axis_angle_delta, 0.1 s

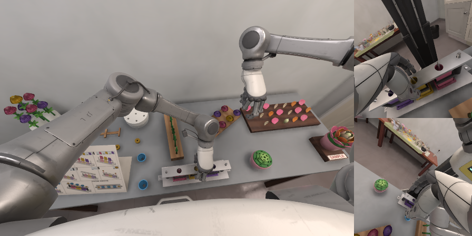R 452 -322 341, 0 0 -100, -100 -1 0, 58, tips 13 14 134, 26 88 136, 7 88 135, -11 44 71. L 303 -121 96, 0 13 -99, 100 4 1, 50, tips 13 -18 134, 26 -84 136, 7 -84 135, -11 -44 69. Base. Head -6 55. Camera 128 -11 785, 56 -6 -82, -11 -99 0

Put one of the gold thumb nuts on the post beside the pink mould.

right position: 0.0 0.0 0.0; rotation: -1.00 0.02 -0.04 0.1; gripper: 5.8; thumb: -0.1 -0.1 0.0; index: 0.0 0.0 0.0; ring: 0.0 0.0 0.0
left position: 0.0 0.0 0.1; gripper: 4.9; thumb: 0.0 0.0 0.0; index: 0.0 0.0 0.0; ring: 0.0 0.0 0.2
base: 0.0 0.0 0.0
